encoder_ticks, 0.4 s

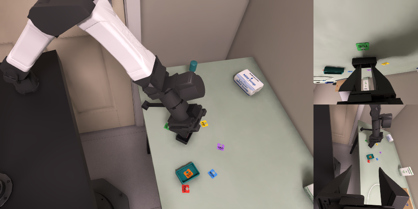R joints -28 -42 149 60 42 79, 241 -221 230, 48 58 -65, 87 -32 36, 75. L joints 33 42 101 -1 81 -12, 476 8 15, 42 -46 -78, 74 67 0, 27. Camera 247 -247 663, 24 50 -83, 92 -38 3
1729,1567,3738,2735,2528,2948,75,2423,2531,3193,2040,2965,1914,27

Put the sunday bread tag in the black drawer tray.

1729,1567,3738,2735,2528,2948,75,2423,2489,3194,2102,2965,1912,27
